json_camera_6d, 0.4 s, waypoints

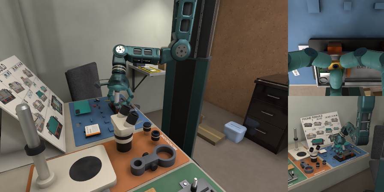R -113 51 690, -2 92 38, 3 -38 92, 15, tips 0 -16 136, 13 8 136, -14 8 137. Base. Camera 1160, 2 -92 -38
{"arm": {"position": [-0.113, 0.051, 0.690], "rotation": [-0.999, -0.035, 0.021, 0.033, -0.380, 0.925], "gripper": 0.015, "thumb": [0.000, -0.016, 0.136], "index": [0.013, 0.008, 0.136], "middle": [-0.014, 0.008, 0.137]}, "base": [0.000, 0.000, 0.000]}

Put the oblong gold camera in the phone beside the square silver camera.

{"arm": {"position": [-0.114, 0.056, 0.693], "rotation": [-0.995, -0.054, 0.089, 0.103, -0.380, 0.919], "gripper": 0.000, "thumb": [0.000, -0.014, 0.135], "index": [0.011, 0.007, 0.135], "middle": [-0.011, 0.007, 0.135]}, "base": [0.000, 0.000, 0.000]}
